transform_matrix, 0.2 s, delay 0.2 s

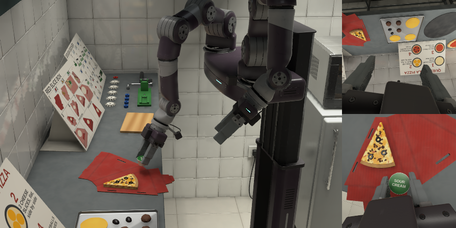R 423 35 964, 49 11 -86, 23 -97 0, 40. L 267 417 1232, 67 -11 -73, 36 91 19, 94. Base. Camera 692 1539 1824, -22 -89 -41, -97 24 0
right matrix: 0.839 0.228 0.494 0.423 0.198 -0.974 0.113 0.035 0.507 0.003 -0.862 0.964; gripper: 0.040
left matrix: -0.649 0.357 0.672 0.267 0.391 0.914 -0.108 0.417 -0.653 0.193 -0.733 1.232; gripper: 0.094
base: 0.000 0.000 0.000

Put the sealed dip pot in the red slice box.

right matrix: 0.834 0.255 0.490 0.410 0.218 -0.967 0.132 0.099 0.507 -0.004 -0.862 0.963; gripper: 0.034
left matrix: -0.648 0.357 0.673 0.267 0.391 0.914 -0.108 0.417 -0.654 0.193 -0.732 1.232
base: 0.000 0.000 0.001
